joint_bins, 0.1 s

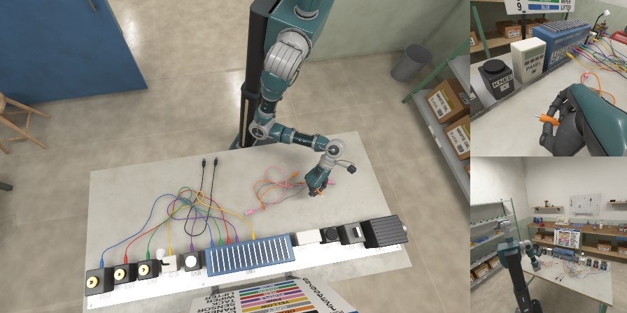R joints -4 11 1 112 -34 -103 116, 409 -354 82, 39 -19 -90, -45 -89 -1, 1, tips 17 35 106, 19 56 108, 7 45 62, -10 43 56, -22 42 51. Torso joints 807. Base. Camera 224 -774 1142, -19 34 -92, 87 50 1

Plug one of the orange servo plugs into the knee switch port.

139 125 132 112 124 123 139 0 128 128 128 128 128 128 128 128 128 128 128 128 128 128 128 128 128 128 128
